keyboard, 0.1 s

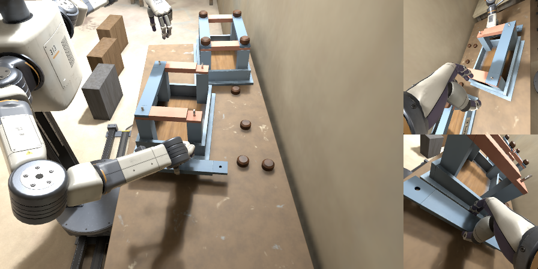R -87 759 568, 0 100 0, 9 0 100, 44, tips 15 17 124, 24 76 125, 6 76 125, -9 40 60, -21 40 54. L -175 512 1053, 0 100 0, -67 0 74, 63, tips 15 -8 124, 24 -86 126, 6 -86 126, -10 -40 66, -21 -39 60. Camera 821, -1 73 68, 100 1 0

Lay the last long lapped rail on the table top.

R> r23 e4 x15
